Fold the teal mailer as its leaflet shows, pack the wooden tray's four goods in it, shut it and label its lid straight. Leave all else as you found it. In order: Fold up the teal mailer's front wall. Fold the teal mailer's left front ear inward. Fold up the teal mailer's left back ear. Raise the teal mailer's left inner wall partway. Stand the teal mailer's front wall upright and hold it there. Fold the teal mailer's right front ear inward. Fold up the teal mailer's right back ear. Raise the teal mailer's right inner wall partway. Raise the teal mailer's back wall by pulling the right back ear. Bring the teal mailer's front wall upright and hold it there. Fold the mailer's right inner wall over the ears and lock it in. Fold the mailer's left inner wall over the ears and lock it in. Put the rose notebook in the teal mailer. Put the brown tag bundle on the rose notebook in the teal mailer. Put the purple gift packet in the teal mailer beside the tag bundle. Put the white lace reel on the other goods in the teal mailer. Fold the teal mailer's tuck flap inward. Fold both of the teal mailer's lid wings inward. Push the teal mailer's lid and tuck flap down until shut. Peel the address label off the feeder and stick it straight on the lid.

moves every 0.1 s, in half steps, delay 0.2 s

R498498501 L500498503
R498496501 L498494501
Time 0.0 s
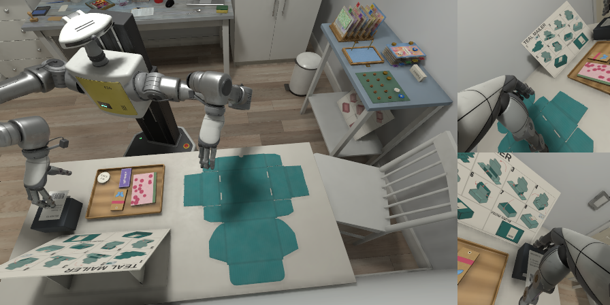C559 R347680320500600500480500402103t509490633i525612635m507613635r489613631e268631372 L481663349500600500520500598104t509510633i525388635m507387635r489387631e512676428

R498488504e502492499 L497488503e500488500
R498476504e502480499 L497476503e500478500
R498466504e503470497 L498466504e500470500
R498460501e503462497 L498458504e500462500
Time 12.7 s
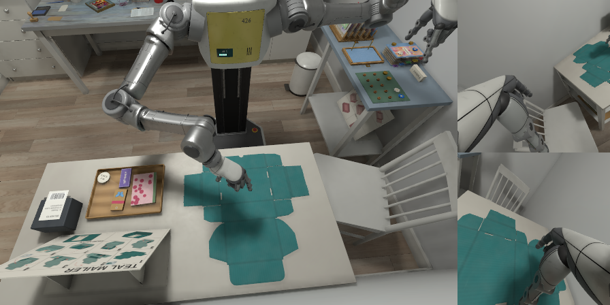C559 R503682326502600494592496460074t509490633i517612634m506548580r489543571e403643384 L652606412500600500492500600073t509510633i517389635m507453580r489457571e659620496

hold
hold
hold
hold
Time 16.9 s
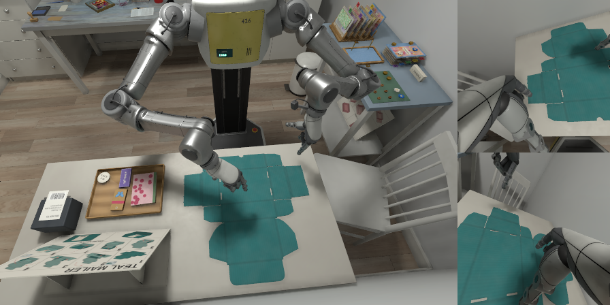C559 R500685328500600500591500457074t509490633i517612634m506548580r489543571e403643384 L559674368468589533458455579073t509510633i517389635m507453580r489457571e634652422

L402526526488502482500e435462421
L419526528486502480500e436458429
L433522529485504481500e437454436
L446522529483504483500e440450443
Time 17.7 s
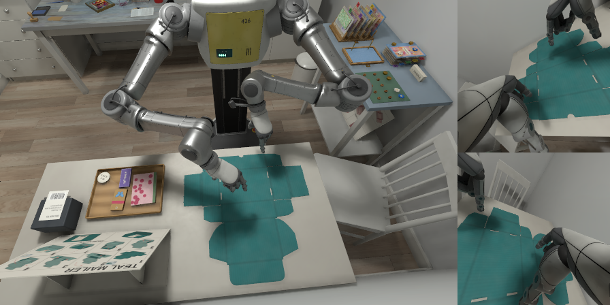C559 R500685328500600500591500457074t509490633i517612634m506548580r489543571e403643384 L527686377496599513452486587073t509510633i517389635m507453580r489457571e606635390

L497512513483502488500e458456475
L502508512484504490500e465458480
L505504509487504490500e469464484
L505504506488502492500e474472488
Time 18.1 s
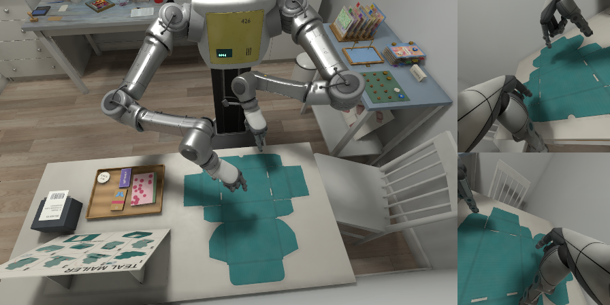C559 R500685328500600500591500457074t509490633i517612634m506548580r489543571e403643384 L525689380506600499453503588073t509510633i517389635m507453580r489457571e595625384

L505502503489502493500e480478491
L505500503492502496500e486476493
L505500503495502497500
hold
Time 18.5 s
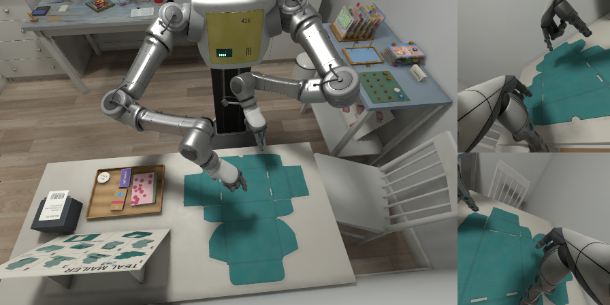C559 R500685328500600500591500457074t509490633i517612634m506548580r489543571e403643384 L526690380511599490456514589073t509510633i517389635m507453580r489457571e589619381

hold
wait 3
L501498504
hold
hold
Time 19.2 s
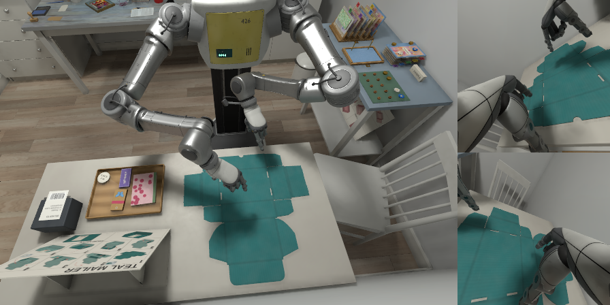C559 R500685328500600500591500457074t509490633i517612634m506548580r489543571e403643384 L527690380512599489456516589073t509510633i517389635m507453580r489457571e587617380

L501498502
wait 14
R503536503t501505501i500492502 L500536503t501495501i500503501e481494495
R504568505t501508501i499488502 L501568502498498501500t501492501i499506501e472508494
R503556503t502510500i500486501 L500552500t502490500i500509500
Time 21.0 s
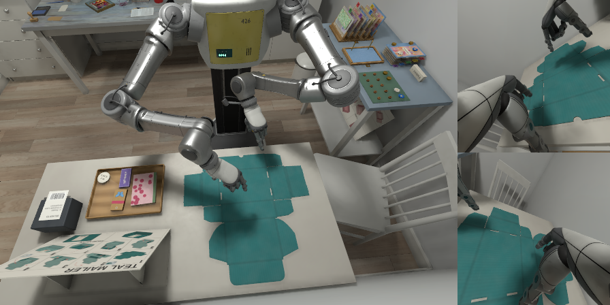C559 R500685327500600500591500457073t509490633i517612634m506548580r489543571e403643384 L527691380512599489456515589073t509510633i517389635m507453580r489457571e587617380

R501518502t502510500i500488499 L501518502t502490500i500510500
R503498503497498500500t502510499i500490495 Lt502490499i500509499
Rt502510496i500491492 Lt502490496i500510496
Rt503510493i500496495 Lt502490493i499510493
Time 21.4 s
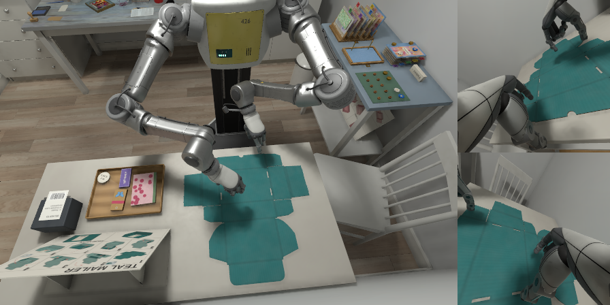C559 R500695328500600500591500458052t511503634i517594635m506548580r489543571e404648386 L527700380512599488455516588054t511497634i517401636m507453580r489457571e584619379

Rt501505495i500497496 Lt503490490i500510490
Rt501504495 Lt502490492i500509492
Rt500505500i500494498 Lt501493497i500503499
R503498503t500500499i500499499 Lt500495501i501505500m500500499r500500499
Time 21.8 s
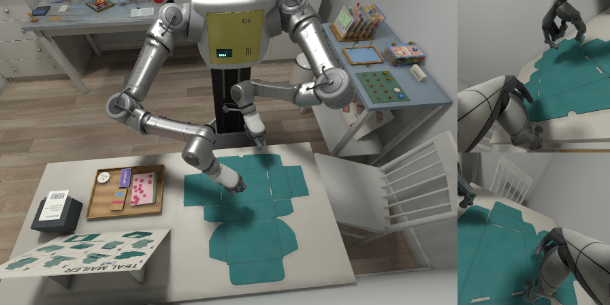C559 R500695328500600500591500458037t513514628i517587628m506548580r489543571e404648386 L527700380511599488455516588033t514483625i516416626m507453580r489457571e584619379

Rt500501501i500498500 Lt499505503i500499499m500501500r500500501
Rt500507499i501494499m500499498r500500498 Lt500503498i500501497m500500501r500500501
Rt500500498i500502500m500499500r500500501 Lt500500497i500501498m500500501
Rm500500501r500500501 Lt501496497i500503499
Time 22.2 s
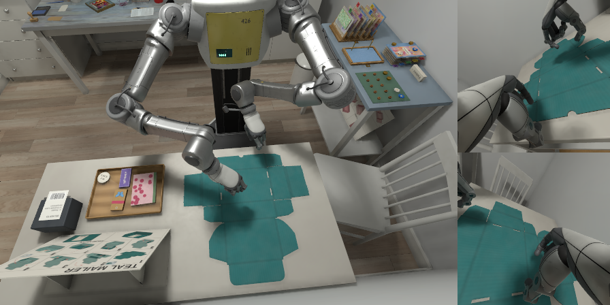C559 R501695328500600500591500458033t514516627i517584626m506547580r489543571e404648386 L527700380511599488455516588029t514481625i517419625m507453580r489457571e584619379

Rr500500501 Lt501496499
Li500502500
Lt500498500
R504518499500504500500 L501504502t500492499i501509498m500500498r500500498
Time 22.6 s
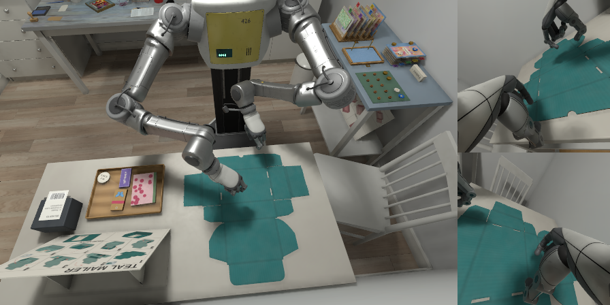C559 R501695328500600500591500458035t514515625i516586626m506547580r489543572e404648386 L527700380511599488455516588025t515478622i517421623m507453581r489457572e584619379

R509552495500508500500 L503512497t500499500i500500501m500500499r500500499
R512576495500510500500 L505518496i500498501
R506584498500512500500 L505518496m500500501r500500501
R503568500498510501500 L505518496
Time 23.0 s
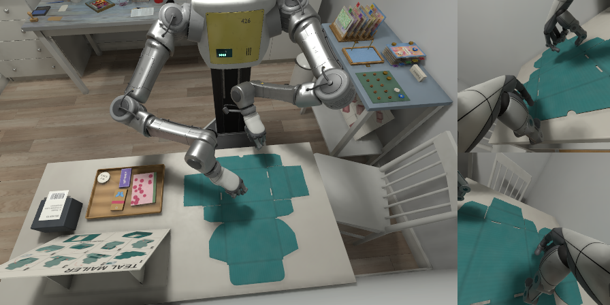C559 R502702327500600500589500455035t514516625i516586626m506547580r489543571e406651386 L527701380512599488455516588019t516474622i517425623m507453579r489457571e584620380

R501542504 L505520496
R500522503 L505520496
R500516503 L505518496
R501514502 L505518496e498504501
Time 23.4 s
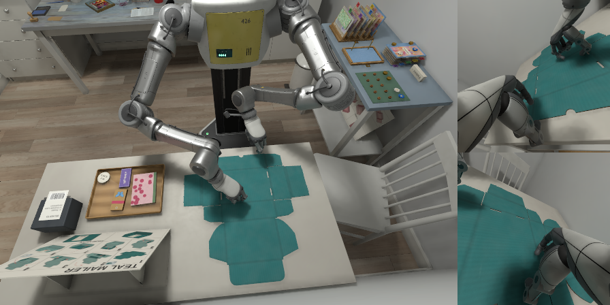C559 R502715327500600500587500450035t514516625i516586626m506547580r489543571e409660389 L528706378512599488455516588022t515476622i517422624m507453580r489457572e585623380

R500518503 L503520495
R500522503t500501501 L505520493
L505520493
Rt500502502 L505514493
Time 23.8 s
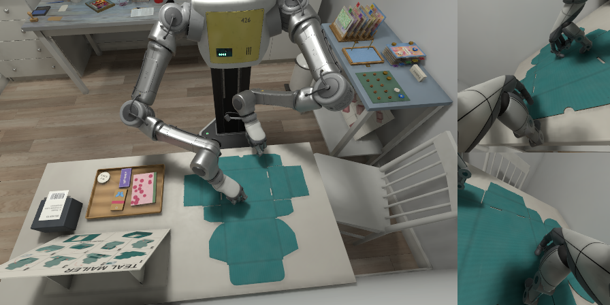C559 R502716326500600499587499450035t514515624i516585625m506547580r489543571e409661390 L529710377512599488455516588022t515476622i517422624m507453580r489457572e585624380

Ri499501502 L503506497
Ri499502502
Rt500503503
Rt500504503
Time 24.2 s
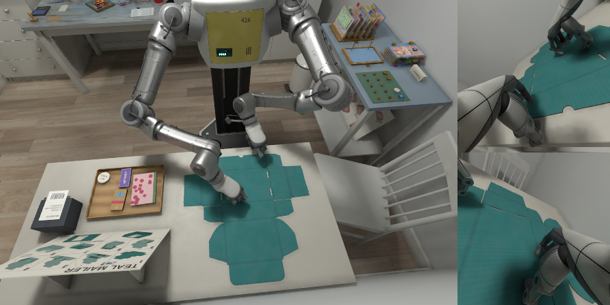C559 R503716326500600499587500450035t514514624i516584625m506547580r489543571e410661390 L530713376511599488455516588022t515476622i517422624m507453580r489457572e585626381

Ri500503503
hold
Ri500503502 L500500497
Rt501504502i500504502
L500500497
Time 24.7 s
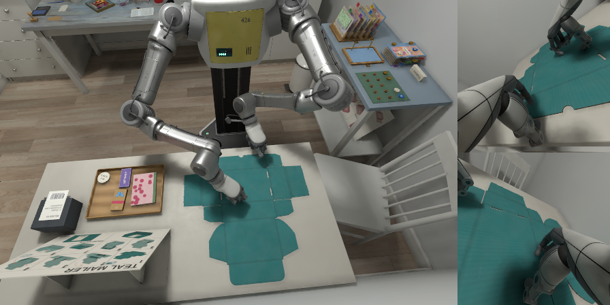C559 R503715326500600499587500450035t514515625i516584627m506547580r489543571e410661390 L530713377511599488455516588022t515476622i517422624m507453580r489457572e585626381

hold
Rt501504501i500505501
L502500499
R500530503 L502510493
R500534503i499505501 L501520486
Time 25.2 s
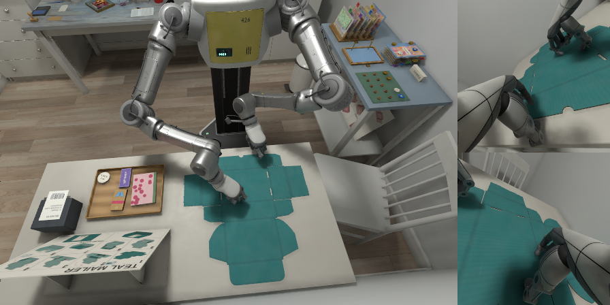C559 R502715326500600499587500450034t514515626i516585627m506547580r489543571e410661390 L529713376511599488455516588022t515476622i517422624m507453580r489457572e585626381

L503520485
Rt501505501 L504512486
L503506482
L503502479e500488497
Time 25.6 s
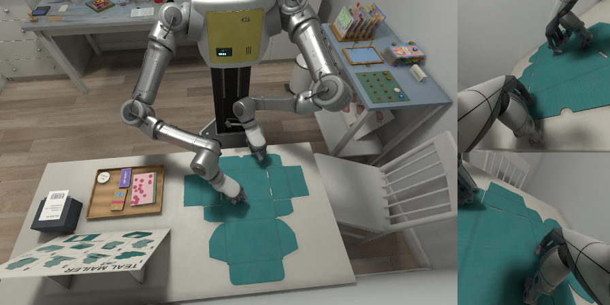C559 R502716326500600499587500450035t514515625i516585626m506547580r489543571e410661390 L530716374512599488455516588022t515476622i517422624m507453580r489457572e585628381

L502502483t500500501
Rt501506502i500506502 L502502490
L502500493t501496501
L501498494t501495501
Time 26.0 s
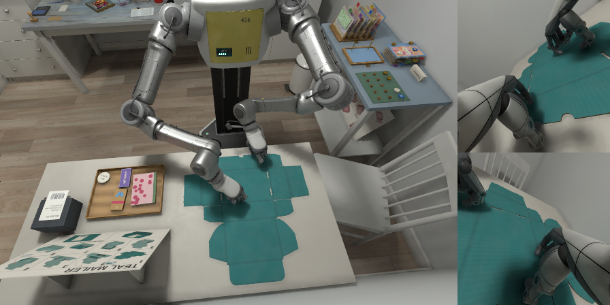C559 R502716326500600499587500451035t514515624i516585626m506547580r489543571e410661390 L530716371511599488456515588026t515480622i517422624m507453580r489457572e586626381

Ri499506502 L502496496t501494501
Rt501506503 L500494500t501493500
Ri499506503 L499494508t502492499
L498498517
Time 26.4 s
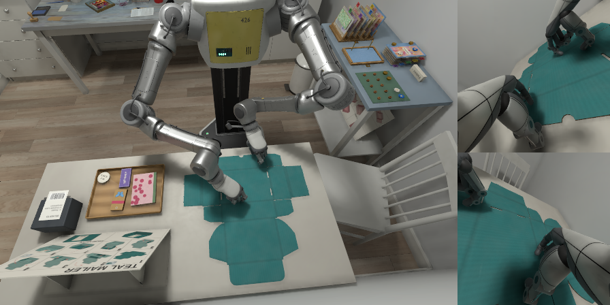C559 R502716326500600499587500450035t514515625i516585626m506547580r489543571e410661390 L530716371511599488456515588026t515480624i517422624m507453580r489457572e586626381

L499506514
L500512503t500501500
Ri500507502 L503510487t500503500
L505504478
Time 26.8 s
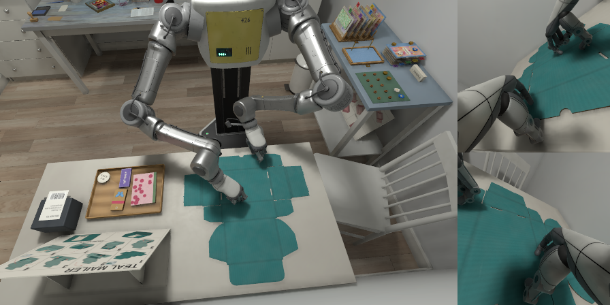C559 R502715326500600499587500450034t514516626i516585627m506547580r489543571e410661389 L529716374511599488455516588018t516472622i517422624m507453580r489457572e585627381

L505498481t500503500
Ri499507502 L504496489
L502496493e496492498
Rt501506501 L502492496t501496500e495486497
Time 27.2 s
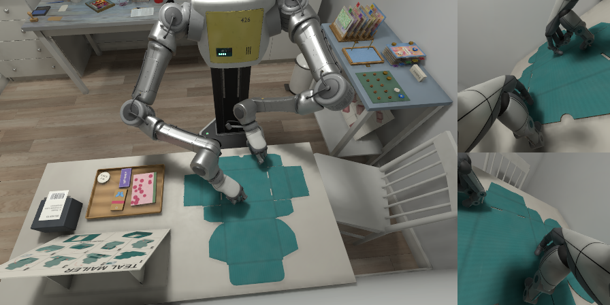C559 R502715326500600499587500450034t514516626i516585627m506547580r489543571e410661389 L530716371511599488456516588026t515479622i517422624m507453580r489457572e586627381

L500488497t501495500e500486497
L501482494t501494500
L502478493t501494499
L501476492t501493498
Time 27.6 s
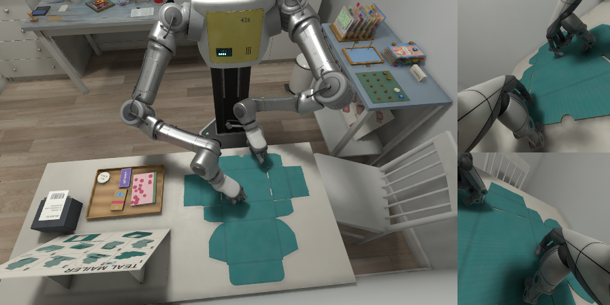C559 R502716326500600499587500450034t514516625i516585627m506547580r489543571e410661390 L530714371511599488456516588026t515480623i517422624m507453580r489457572e586625381

Ri500507501 L501476489t502492498
L501474486
L502472483t502492498
Rt501505502 L500474482
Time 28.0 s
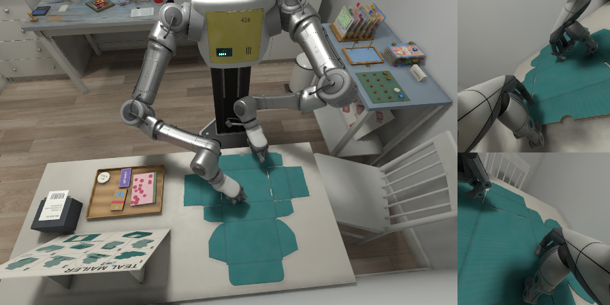C559 R502716326500600499587500450034t514516625i516586626m506547580r489543571e410661390 L530710369512599488456516588025t515479623i517422624m507453580r489457572e587622381

L501484486t502492497
Ri500506502 Lt502492497
L501498494t502492498
hold
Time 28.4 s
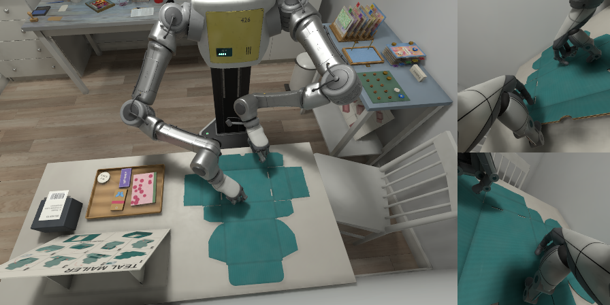C559 R502716326500600499587500450034t514517625i516586626m506547580r489543571e410661390 L530706367512599488456516588023t515477622i517422624m507453580r489457572e589618381

Rt500504502 L500500497
L499512514t502492498e490506498
L497528531
Ri500506503 L497544531t501495499
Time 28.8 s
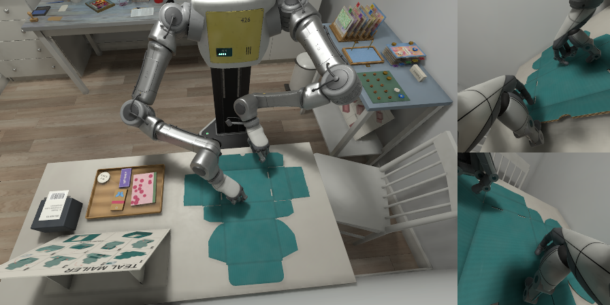C559 R502716326500600499587500450034t514516625i516586626m506547580r489543571e410661390 L530706368512599488456516588022t515476622i517422624m507453580r489457572e589618381

L498552520t500499500
L504538492t499504501
Ri500506502 L506514466t499506502e502490499
L506490466t499505502e505472496
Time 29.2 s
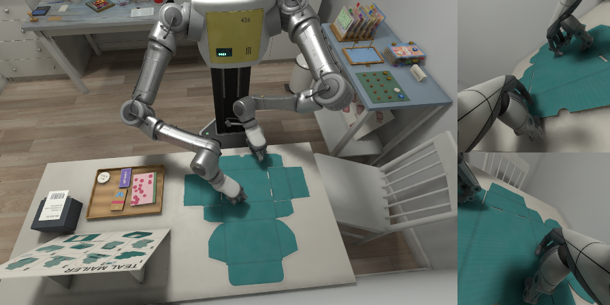C559 R502716326500600499587500450034t514516625i516586626m506547580r489543571e410661390 L529715373512599488456516588016t517470621i517422624m507453580r489457572e586626381

L504476473e509474498
Rt500503502i501505502 L503464472t501494500e512468498
L503454463500502500500t502490499
L502456452500512500500t503486498
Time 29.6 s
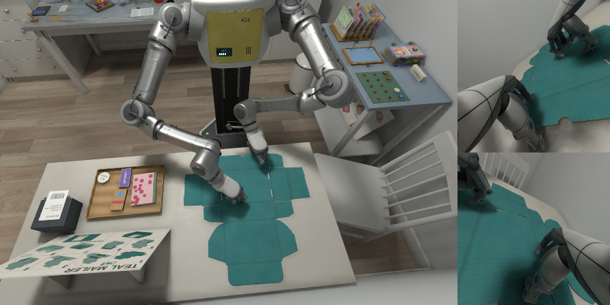C559 R502716326500600499587499450034t514517625i516586627m506547580r489543571e410661390 L530713368512599488456516588031t514485623i517422624m507453580r489457572e587623381

L499464446500524500500t503484498
Rt500501502i502503502 L497476437497532500500t504480497e522454505
Rt500500502 L495488434496534501500t504478497e519460505
Rt499499502i502500502 L495504434497536503500t505475496
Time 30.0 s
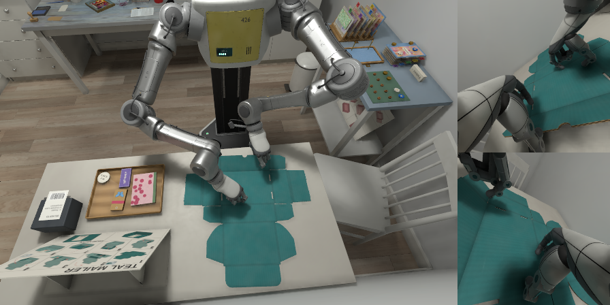C559 R502716326500600498587499450033t514519625i515589627m506547580r489543571e410661390 L531704360510599488468515594035t513489623i517422624m507453580r489457572e591614381

Rt499497502i502499502 L495516434497536500500t505474496
Ri503497501 L496530436494534499500t505469497
Rt499496502i503497501 L494538440496534501500t506467498
Ri503496500 L496540451493536501500e515520506
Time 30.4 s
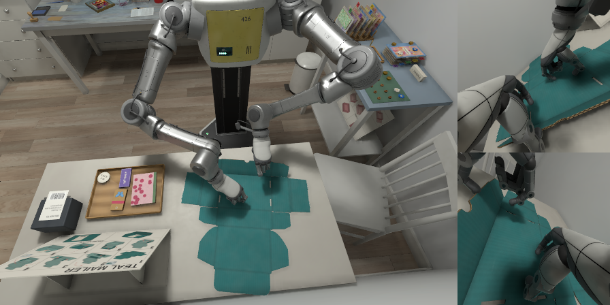C559 R503715326500600498587498450033t514519625i515590627m506547580r489543571e410661390 L529702350506599487495513599037t513491619i517422624m507453580r489457572e597605383

R498508488502500499500t499495501i502495500 L501508492500498500500t506464500i499498500e500502500
Rt499494501
R497508490i501496500 Lt503483499
Ri499500500 Lt501495500
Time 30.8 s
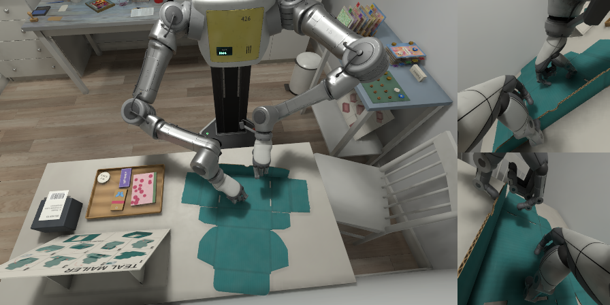C559 R503715326501600498587498450033t514517625i518586627m506547580r489543571e410661390 L528701348504600491505508600015t517468620i517421624m507453580r489457572e599601384

R495506507498500501500 Lt500501501
Lt499504502
Ri498501499 Lt499506501
Lt499508501
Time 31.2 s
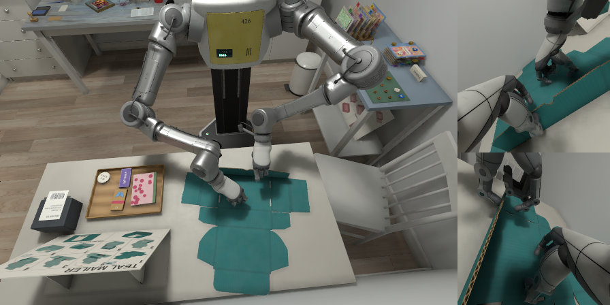C559 R503715325500600498587499450034t514516625i517585627m506547580r489543571e410661389 L528703347504599488504511599011t517464621i517421624m507453580r489457572e599603384

Lt499508501
Lt499507500
Lt499505500
Ri501500500
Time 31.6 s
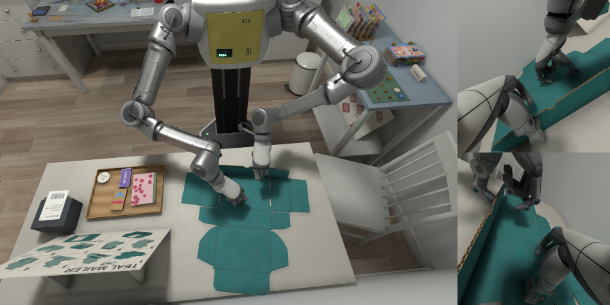C559 R503715325500600498587499450034t514516625i516586626m506547580r489543571e410661389 L528703347504599488504512599022t515475623i517421624m507453580r489457572e599603384

Lt500501500
hold
hold
R498508504 L501500504500498500500i500501500
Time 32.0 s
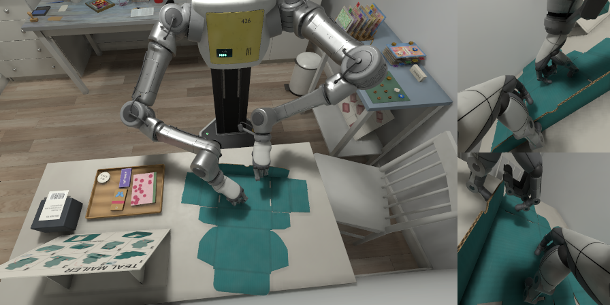C559 R503715325500600498587499450034t514516625i516586626m506547580r489543571e410661389 L528703347504599488504512599027t515480622i517421624m507453580r489457572e599604384

R498512504 L500504518499494498500t500497499i500503499
R498518504t499496501 L500510534497488500500t500492499i501508498m500500498r500500498
R498522504 L499512540497486500500t501486497i502513496m500500496r500500497
R497526505 L500512541497486500500t501485497i502512496r500500497e486524493
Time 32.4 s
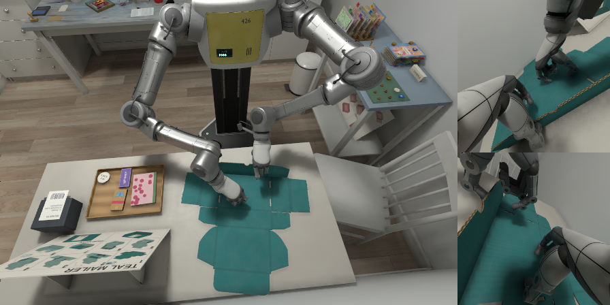C559 R503716325500600498587499450034t514516625i517586626m506547580r489543571e410661389 L528703349505599487501513599025t515479622i517423623m507453580r489457572e599604384

R499526511499494498500 L500512541496486498500t500502501i499494502m500500502r500500502e481526492
R500526518502488499500 L499512540496486498500t498509502m500500502e478528492
R502526524502486499500t499497503i500500502 L499512540496486498500m500500502r500500502
R503526529502486499500 L501512538497488500500t499503500m500500501
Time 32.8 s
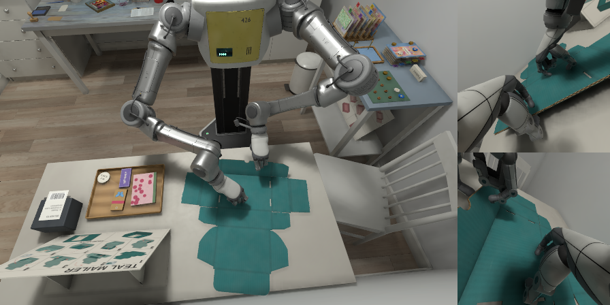C559 R503716325500600497588499453035t514515624i516585626m506547580r489543571e410660389 L528706358506599485491516598014t516471621i518428622m507453578r489457570e596610383

R504526530502486499500 L500506526499492498500
R504528530502486499500t499497503i501500501 L500502510m500500501
R502528524502490499500
Rt499498503 L500500500500500500500
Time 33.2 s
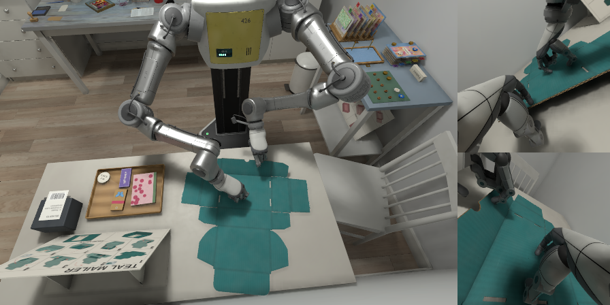C559 R504716328500600497593499462035t514515625i515586626m506547580r489543571e409659389 L529707364508598484483518597022t515476622i517423624m507453580r489457571e593616382

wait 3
Ri501500501
hold
Rt500498503i502500501 L501500502
hold
hold
Rt500499503
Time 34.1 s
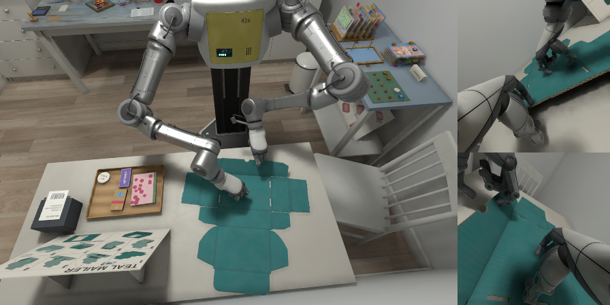C559 R504716329500600497594499465035t514515625i516586627m506547580r489543571e409658388 L528708364508598484483518597022t515476622i517423624m507453580r489457571e593616382

hold
R499518511t499496505i501503504 L503500497500502500500
R499500511t498491508i501507508 L502502493498506501500
R498494504502504499500t498491507i501508509 L502502490497508500500
R492498491502510499500t498489504i501512506 L505500491497508500500
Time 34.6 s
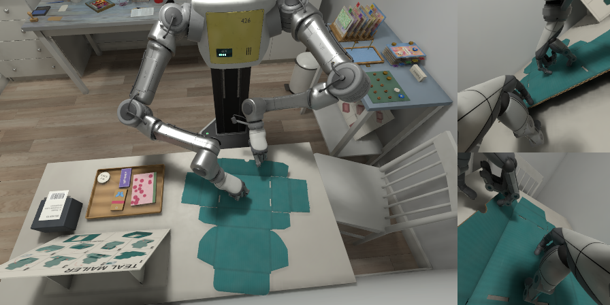C559 R504715330500600498594499465034t514516628i517587629m506547580r489543571e409658388 L529708364508598483484518597022t515476622i517423624m507453580r489457571e593616382

R487504477502514499500t498486501i501516502 L504500489497508500500
R487506472501516502500t498487500i499517498 L502502490497510500500e507492502
R490504472501516502500 L504504489497510500500e507492502
R488504473500516500500t499492500i498503499 L504502489498510501500e516504507
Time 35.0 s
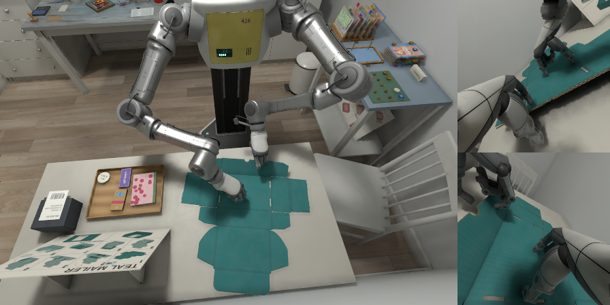C559 R503714327501600499591499459056t511503634i519604637m506547580r489543571e408658388 L529708361507598481491520598022t515476622i517423624m507453580r489457571e595615382

R489508480498514501500t499495500i498503499 L504502492498508501500e520512509
R495520491i497502499 L504502492497508500500e525518511
R496532498t500506501i498498500m500500499 L502500490497510500500
R494546499t500517502i499489502m500500497r500500497 L504502489497510500500
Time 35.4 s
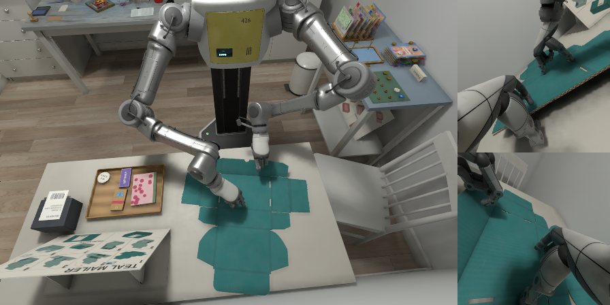C559 R501714322500600499586500450069t509493634i517609636m506547580r489543571e410658388 L530709359506598479497521598022t515476622i517423624m507453580r489457571e598615383

R493552501t501527502i500480503m500500496 L502496483494510499500
R492554499t501526503r500500497 L497480471488512502500
Rt501523503i500484503m500500497r500500497 L495468463488510502500
Rt501521503i500486503m500500497r500500497 L497470459493506501500
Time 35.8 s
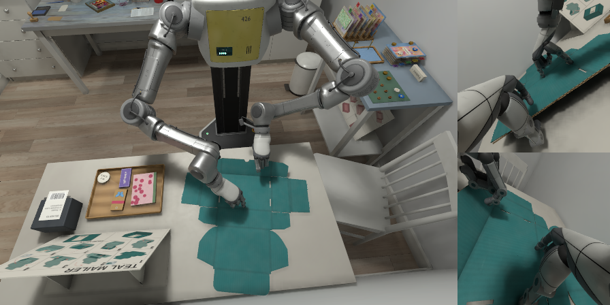C559 R502714322500600498586499450070t509491633i517607636m506547577r489543569e411659388 L530707356505597475505525597022t515476622i517423624m507453580r489457571e601616385

Rt501520503i500488502m500500497r500500497 L498478457e499468498
Rt501521503m500500497r500501497 L497484459e495474497
R490554500504500502500t501528503i500481503m500500497r500501497 L497492468t500498500
Rt501532503i500479502m500500497r500501497 L499496480t501497500
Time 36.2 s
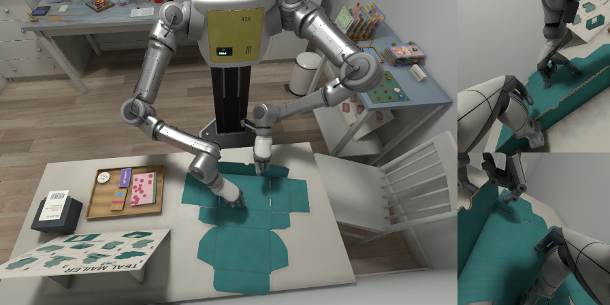C559 R502714322500600498586498450070t509489632i517605636m507547573r489544565e411659388 L529701348503595470509530595024t515478622i517423624m507453580r489457571e602611385

Rt501533503m500500497
R488554502t501533503i500479502m500501497r500501498 Lt501496499
Rt501532503 Lt501495499
Rt501532503r500501499
